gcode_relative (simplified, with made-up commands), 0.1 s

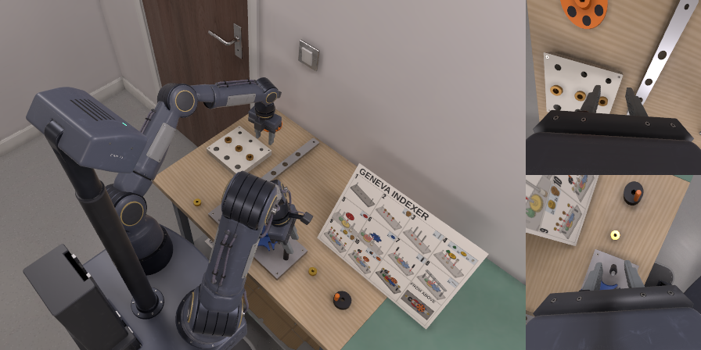R 385 -151 124, 14 -30 -95, -90 -44 1, 40. L 639 229 95, 0 0 -100, 20 -98 0, 46. Base. Camera -132 -559 1292, 43 44 -79, 72 -69 0

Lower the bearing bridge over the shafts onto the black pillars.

T1 G91 G1 X2.9 Y-9.4 Z-0.4 A2.2 B1.2 C3.3 S40.8
T2 G91 G1 X7.9 Y-17.9 Z-9.6 A-0.2 B0.3 C-1.8 S45.9
